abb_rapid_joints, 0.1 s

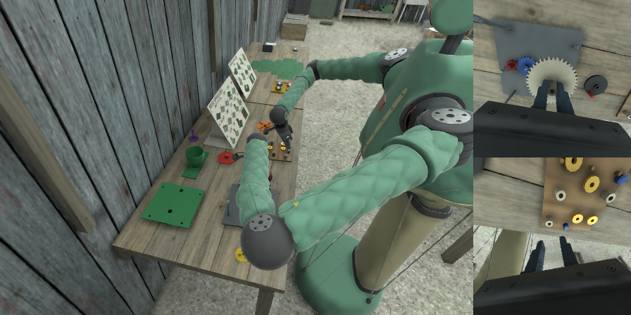R joints 56 53 -84 128 76 -100 48, 465 -218 106, -33 -17 -93, 47 -88 0, 30. L joints 77 44 -101 123 70 -78 80, 586 113 131, 0 0 -100, -4 -100 0, 16. Torso joints 810. Base. Camera 485 890 944, 17 -73 -66, -97 -24 2
T_ROB_R: MoveAbsJ [55.7,53.1,-84.3,128.0,75.8,-100.1,48.0], vmax, fine, tool0;
T_ROB_R: g_MoveTo 29.9;
T_ROB_L: MoveAbsJ [76.6,43.8,-101.1,122.7,69.9,-78.5,80.0], vmax, fine, tool0;
T_ROB_L: g_MoveTo 16.1;
Set_torso [809.6];
Set_base [0.0,0.0,0.0];

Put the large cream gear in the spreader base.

T_ROB_L: MoveAbsJ [75.7,43.2,-101.3,122.3,68.9,-78.0,80.4], vmax, fine, tool0;
T_ROB_L: g_MoveTo 0.0;
Set_base [0.0,-0.1,0.0];
